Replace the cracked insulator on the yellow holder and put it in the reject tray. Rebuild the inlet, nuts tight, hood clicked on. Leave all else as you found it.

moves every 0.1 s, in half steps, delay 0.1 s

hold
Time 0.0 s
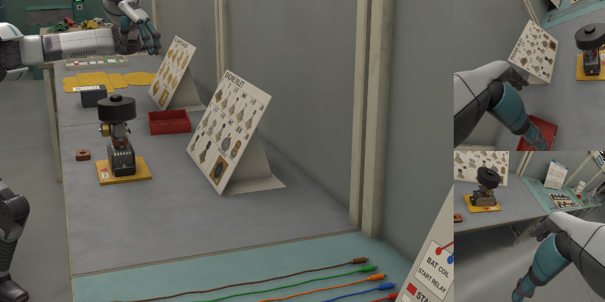C518 R295573677501600500580500439119t521486652i530630654m506630655e179575656 L420573776501600501421500561119t522514652i530370654m506370654e393580890

hold
Li501500500m501500500
Li503500500m502500500
Li503500500m503500500
hold
hold
Li501500500
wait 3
Ri501500500m501500500
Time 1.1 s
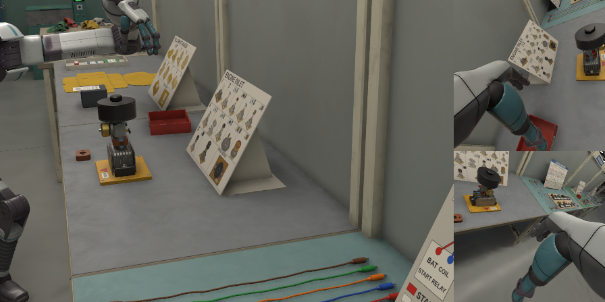C518 R295573677501600500580500439119t521486652i530630654m506630655e179575656 L420573776501600501421500561119t522514652i534371654m509370654e393580890

Ri503500500m502500500
Rm503500500
Ri503501500
hold
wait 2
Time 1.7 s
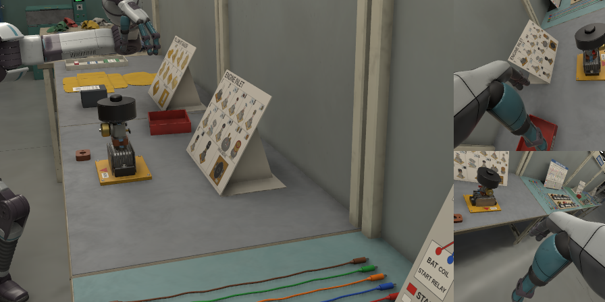C518 R295573677501600500580500439119t521486652i534630654m509630655e179575656 L420573776501600501421500561119t522514652i534371654m509370654e393580890

hold
R500494500 L500494500e502508493
R498480501e517506494 L498480501e505514480
R499464502e527504493 L498462501e505508470
R500454500500500500500e531492492 L500450500e504498466
R500442500e531480494 L501442502e503488464
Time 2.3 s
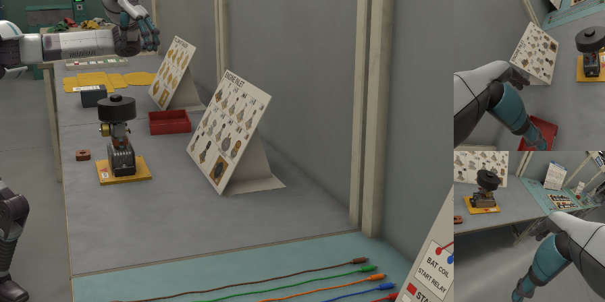C518 R295569677501600500580499439119t521486652i534630654m509630655e182575655 L420568777501600500421500561119t522514652i534371654m509370654e394581887

R501442502e530476496 L500446500e502484467
R501448502e524474498 L500450500e501480471
R500454500e518472499 L500454500e500478475
R502458499e516472500 L500458500e498480478
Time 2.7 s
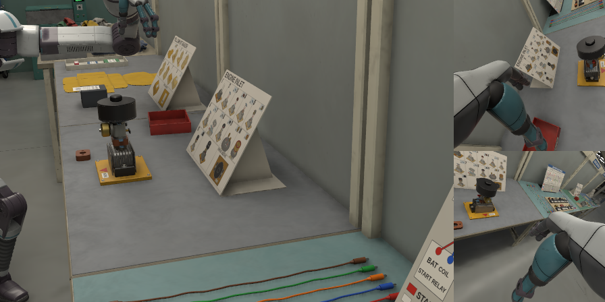C518 R295557677501600500580499439119t521486652i534630654m509630655e187570654 L420557777500600500421500561119t522514652i534371654m509370654e394578880

R502462499e515474500 L502462499e498482478
R502472499e509478502 L501474498e497490480
R501488498e506492500 Le497504480
hold
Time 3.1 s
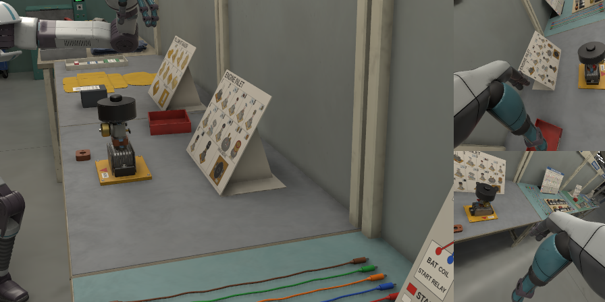C518 R295549677501600500580499439119t521486652i534630654m509630655e190565655 L420549777500600500421500561119t522514652i534371654m509370654e394574875

hold
L502498499
hold
R501498502t500501500i500499500m500499500 Lt500499500i500504501m500501500
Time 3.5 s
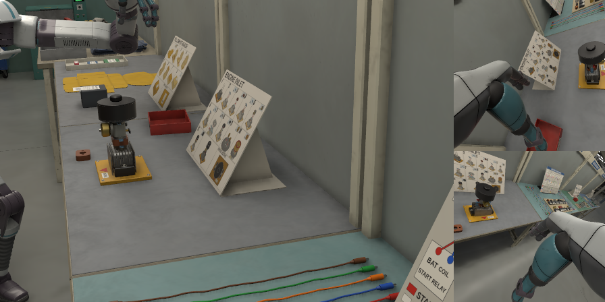C518 R295549676501600500580499439119t521486652i534630654m509630655e190565655 L420549776500600501421500561119t522514652i534371654m509370654e393575874

R511504512t500504501i500495501m500496500e506492498 L494506508t500496501i500507501m500505500e497496519
R523512525t500507501i500492501m500492500e512482497 L487516520t500493501i500510501m500508500e492490550
R546522552t500509501i500491501m500490500e530468494 L476532543t500491501i500510500m500510500e482482591
R569530577t500510500i500490500m500489500e554458494 L463550563t500490501i500510500m500510500e473494610
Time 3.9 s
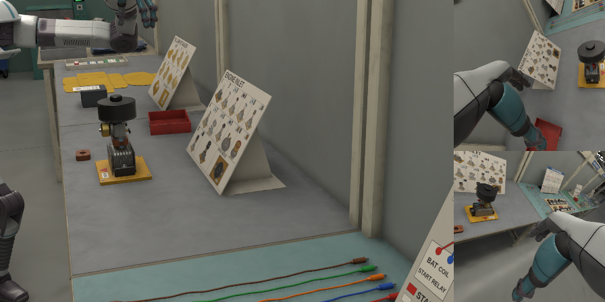C518 R297550679501600500579500439115t521490653i534625655m509626654e192563654 L419550778501600501421500561113t522510653i534378655m509375654e393574878

R586536593t500511500i500490500m500489500e582460491 L455562580t500489500i500510500m500511500e461512622
R591540596t500511500i500490500m500489500e598462495 L452572585t500489500i500510500m500511500e451520624
R591544596t500511500i500490500m500489500e610468501 L451570581t500490500i500504500m500511500e445512624
R589542595t500511500i500490500m500489500e611462506 L451564575t499496500i500504500m500505500e440498619
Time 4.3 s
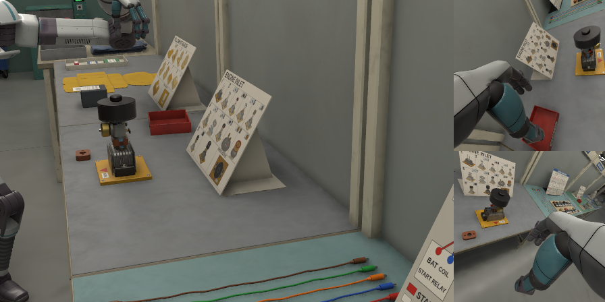C518 R314558697500600500580500439088t522504653i534612655m509612654e208555653 L410563793501600501421501561086t522496653i534392655m509388654e385575903

R586540593t500511500i500489500m500489500e617472513 L461548558501500502500t500497500i500503500m500505500
R583536590t500511500i500489500m500489500e608462520 L475530539t500497500
R568532571t500509500i500495500m500495500e583468518 L489516519t500497500
R547520546t500502500i500496500m500495500e555478515 Lt500499500
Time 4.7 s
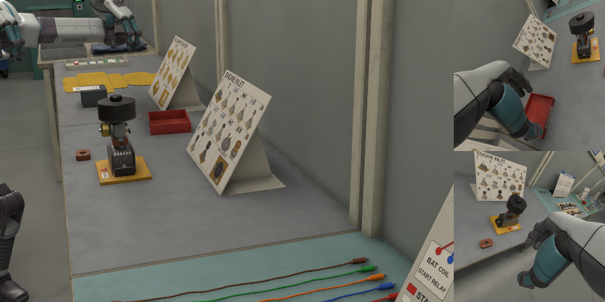C518 R332566716500600500579500439060t522517653i534598655m509598655e231548655 L403573805501600501421500561074t522490653i534396655m509396654e375574922

R522510521t500502500i500497500 Lt500488499i500507499m500506499
Rt500505499i499495499m500496499 Lt500499500i500501500m500501500
R498500499t500499500i500499500m500499500 Lt500501500i500499500m500499500
Rt499500500m500501500
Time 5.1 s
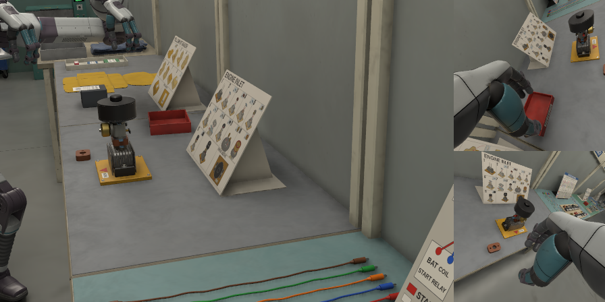C518 R338569723500600500580500439050t522522653i534593655m509593654e240545657 L402574806500600501421500561062t522483653i534400654m509400654e374574924

Rt500499500 Lt500502500
Rt500501500 B500499501
B501498502
B502495504
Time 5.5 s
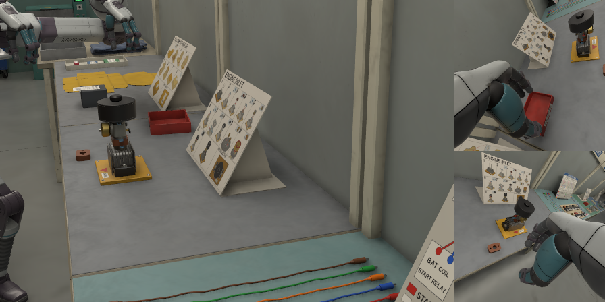C518 R338569723501600500580500440051t521523653i534593655m509594654e239546657 L402574806500600501421500561070t521487653i534397655m509397654e374574924

B503493506
B504490508
B506488509
B507486511
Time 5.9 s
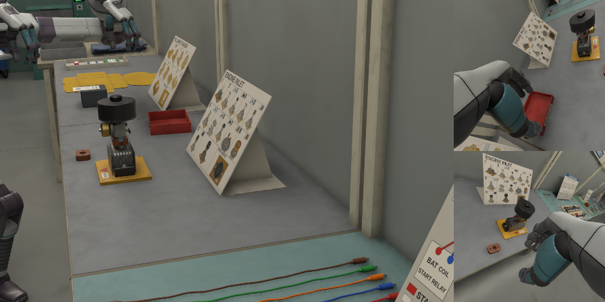C518 R339569722501600500581499441050t521523653i534593655m509594654e241546655 L402574806500600501420500560070t521487653i534397655m509397654e372574924

B507485513
B508483515
B509480517
B510478518
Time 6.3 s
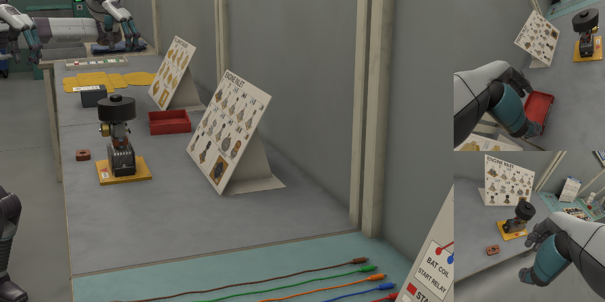C518 R342569719501600500583500444050t521523653i534593655m509594654e246546648 L401574806500600501418500557070t521487653i534397655m509397654e367574922

B511476520
B512475521
B512473523
B513471524
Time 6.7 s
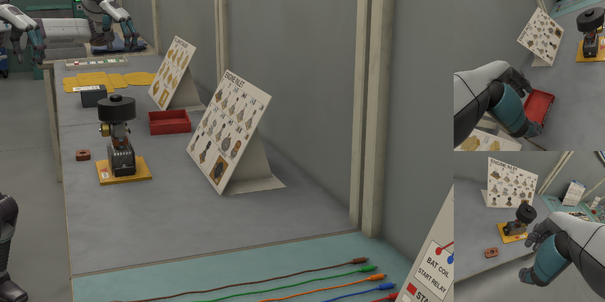C518 R345569715501600500586500449050t521523653i534593655m509594654e254545639 L400574805500600501414500552070t521487653i534397655m509397654e359574919

B514470526
B515468527
B515467528
B516466529
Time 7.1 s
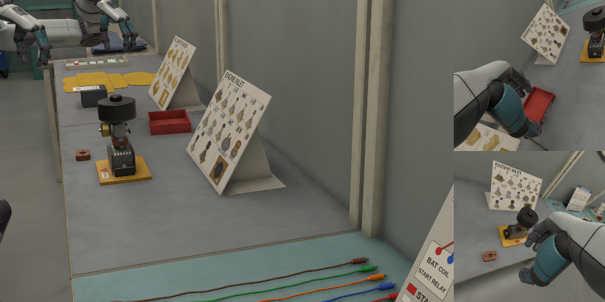C518 R350569711501600500589499455050t521523653i534593655m509594654e265545628 L398574805500600501411500545070t521487653i534397655m509397654e348574915

B517465530
B518463531
B518462531
B518461532
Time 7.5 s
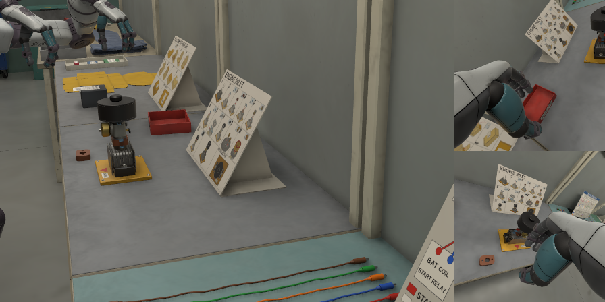C518 R357569706501600500593500463050t521523653i534593655m509594654e279545616 L396574804500600501407500537070t521487653i534397655m509397654e337574909

B518461533
B519460534
B519459534
B519459535
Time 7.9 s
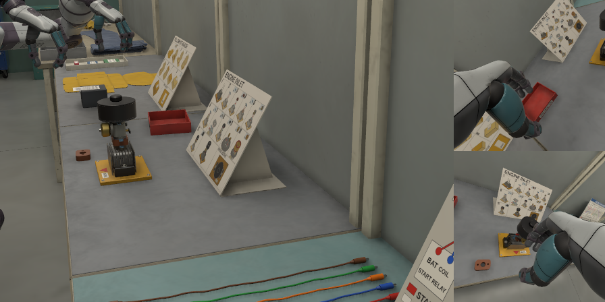C518 R364569701501600501596500472050t521523653i534593655m509594654e296545604 L394574802500600501404500528070t521487653i534397655m509397654e325574902

B520459535
B520459535
B520458535
B520458535
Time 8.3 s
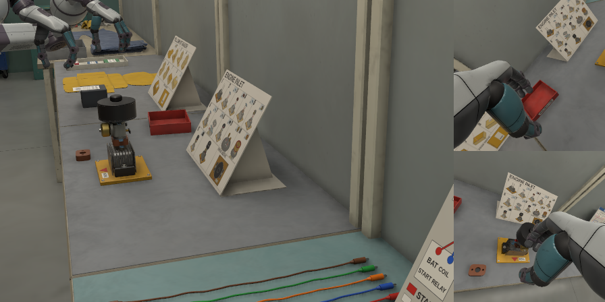C518 R373569697501600501598500482050t521523653i534593655m509594654e314545594 L392574800500600501402500518070t521487653i534397655m509397654e313574892

B520459535
B519459534
B519459534
B519460534
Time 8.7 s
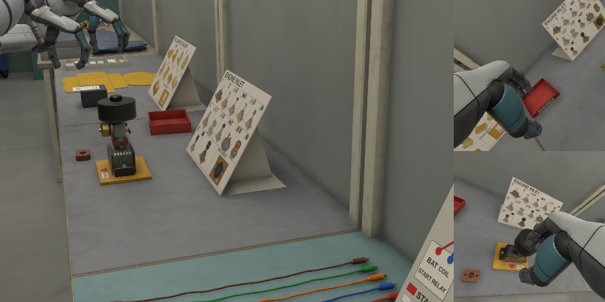C518 R382569693500600501600500492050t521523653i534593655m509594654e334545585 L390574798500600501400500508070t521487653i534397655m509397654e303574882

B519461534
B518462533
B518462532
B517463531
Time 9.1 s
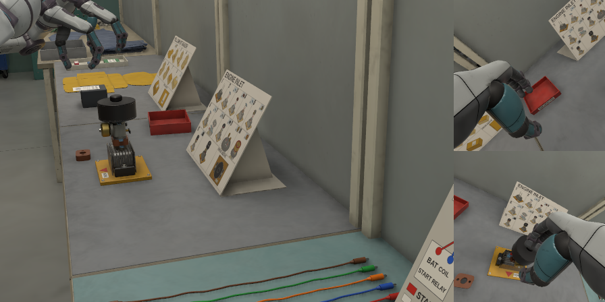C518 R391569691500600501600500502050t521523653i534593655m509594654e354545579 L389574796500600501400500498070t521487653i534397655m509397654e293574871

B517464530
B516465529
B516466528
B515468527
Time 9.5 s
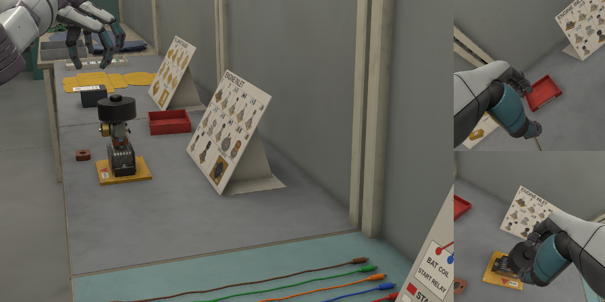C518 R399569690500600501599500511050t521523653i534593655m509594654e372545574 L388574794500600501401500489070t521487653i534397655m509397654e286574860

B514470525
B513471524
B513473523
B512474522
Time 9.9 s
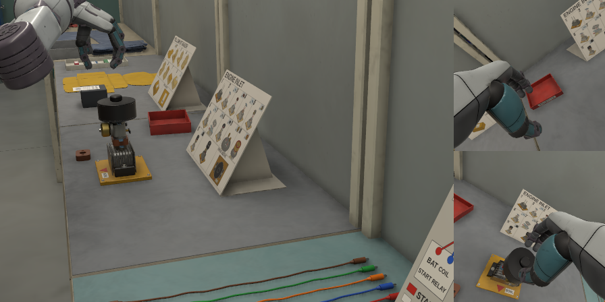C518 R406569689500600501598500519050t521523653i534593655m509594654e388545572 L387574792500600501402500482070t521487653i534397655m509397654e280574851

B511476520
B510478519
B509480517
B508482515
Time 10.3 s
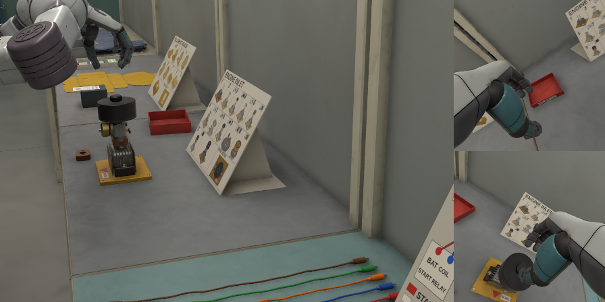C518 R412569689500600501597500524050t521523653i534593655m509594654e401545571 L386574791500600501403500476070t521487653i534397655m509397654e276574843

B507484513
B506486512
B505488510
B505490508
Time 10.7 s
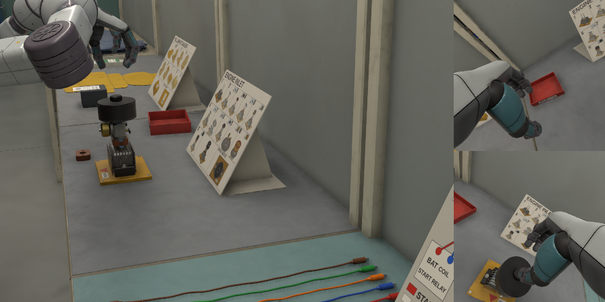C518 R415569689500600501596500528050t521523653i534593655m509594654e409545571 L386574790500600501404500472070t521487653i534397655m509397654e274574837

B504492506
B502495504
B501497503
hold
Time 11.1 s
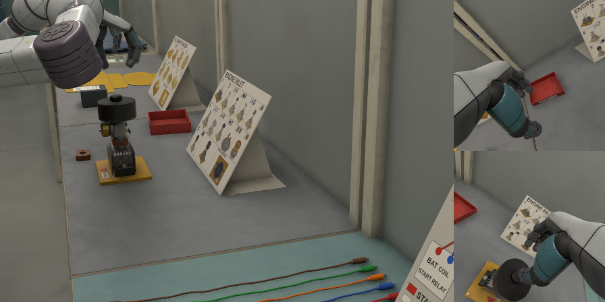C518 R417569689500600501595500530050t521523653i534593655m509594654e414546571 L386574790500600501405500470070t521487653i534397655m509397654e273574835

hold
hold
hold
R497514495
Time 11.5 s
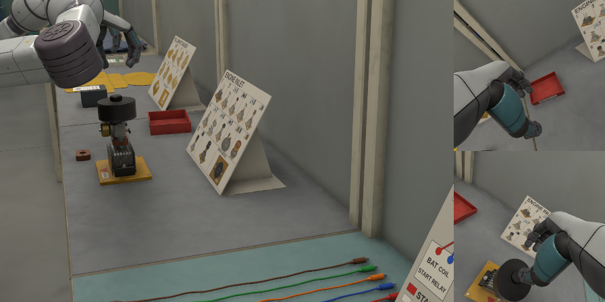C518 R417569690500600501595500530050t521523653i534593655m509594654e414546571 L386574790500600501405500470070t521487653i534397655m509397654e273574834

R493532487500502500500
R486562477500504500500
R484582469500506500500
R488582476
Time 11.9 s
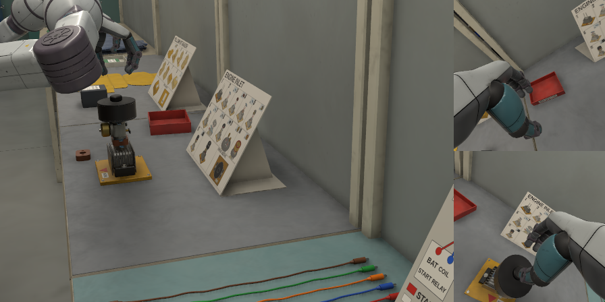C518 R416576687500600501596499529050t521523653i534593655m509594654e413549568 L386574790500600501405500470070t521487653i534397655m509397654e273574834

R493564489
R498546499
R500532500
R500518500
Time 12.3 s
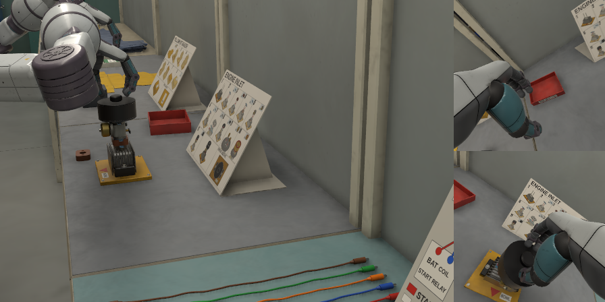C518 R414590684500600501596499527050t521523653i534593655m509594654e412557564 L386574790500600501405500470070t521487653i534397655m509397654e273574834

hold
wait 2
R500506500
R500510500
hold
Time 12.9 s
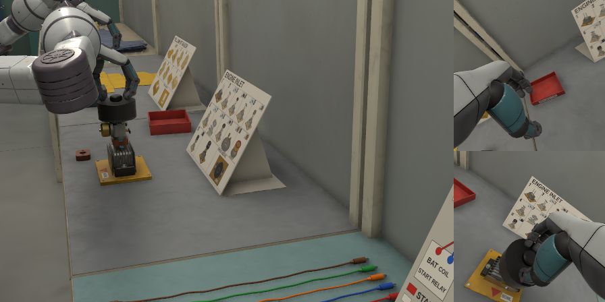C518 R414592684500600501596499527050t521523653i534593655m509594654e412558564 L386574790500600501405500470070t521487653i534397655m509397654e273574834

hold
Rt500499501i500499499
hold
Rt500500501i500497500m500499500
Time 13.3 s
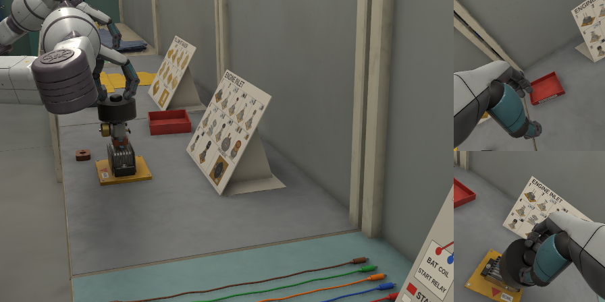C518 R414592684500600501596500527050t521523653i534593654m509594654e412558564 L385574790500600501405500470070t521487653i534397655m509397654e273574834

R502506499t500504500i500496500m500495500
R501502498t500505500
R501500498i500496500m500495500
Rt500506499i500496500m500495500
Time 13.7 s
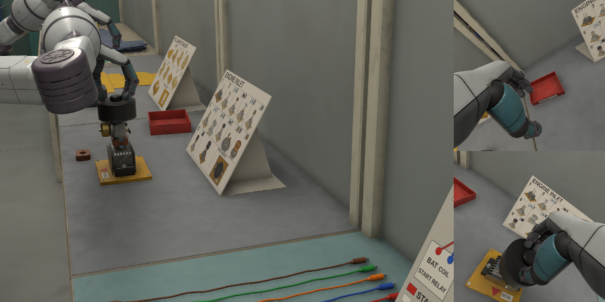C518 R414592684499600501596500527044t522525654i534589654m509589654e412558564 L385574790500600501405500470070t521487653i534397655m509397654e273574834

Rt500505499m500495500
Rt500505500i500496500m500495500
Ri500496500m501500500
Rt500503500
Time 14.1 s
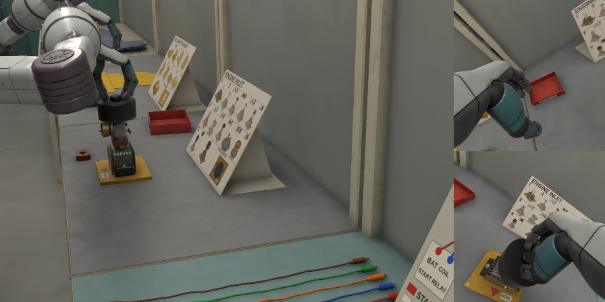C518 R414592684500600501596500527034t522531653i534584654m509585655e412558564 L386574790500600501405500470070t521487653i534397655m509397654e273574834

Rt500505500i500496500m500501500
Ri500501500
Rt500504500
Rt500505500
Rt500510497i499494499m500495498
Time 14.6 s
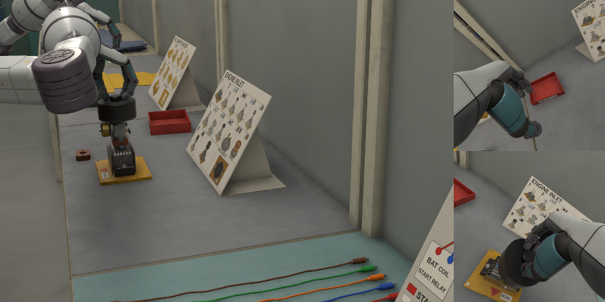C518 R414592684500600501596500527031t522535654i534584654m509586655e412558564 L386574790500600501405500470070t521487653i534397655m509397654e273574834

Rt501519494i499489497m500489496
R502502501t502521493i498488497m500488496
Rt502520494
Rt502522493
Rt502523492i499489497m499489496
hold
Rt503526491i498487497m499488496
R502498499t503527491m500487496
R502482499
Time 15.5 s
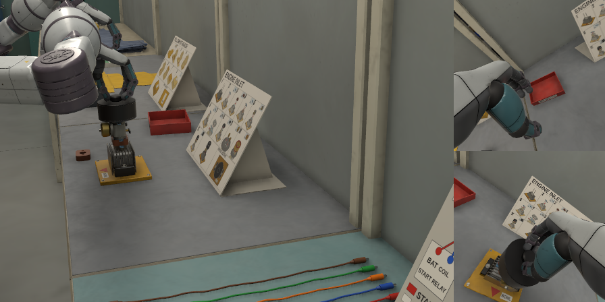C518 R414592684500600501596500527026t521537653i534581654m508584654e412558564 L386574790500600501405500470070t521487653i534397655m509397654e273574834

R500464500e500476500
R500444500e499460504
R501434496e498464501
R508438475e488474476
